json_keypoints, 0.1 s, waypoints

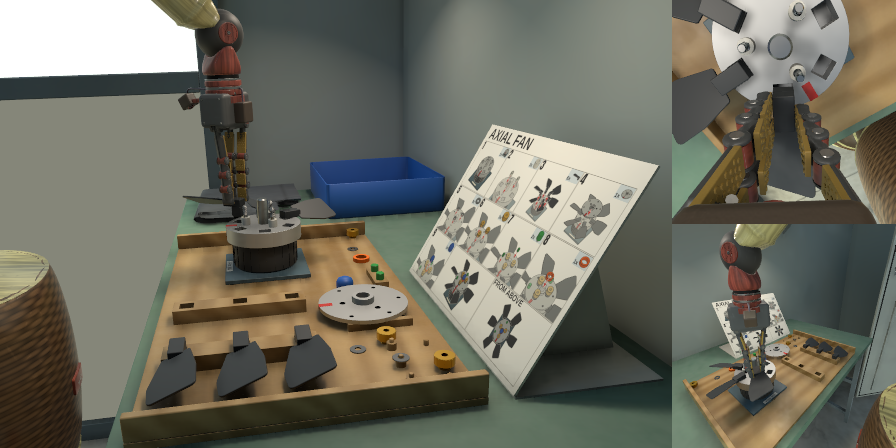R 479 154 154, 0 -1 -100, -57 -82 1, 19. Base. Camera 416 -909 387, 23 93 -28, 97 -24 -3
{"arm": {"points": [478.4, 154.7, 273.5, 489.7, 169.7, 153.4, 467.5, 137.6, 153.6]}, "base": [0.0, 0.0, 0.000]}

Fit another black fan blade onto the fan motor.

{"arm": {"points": [478.9, 154.9, 262.3, 487.5, 166.7, 142.2, 469.9, 140.6, 142.5]}, "base": [0.2, -0.3, 0.000]}
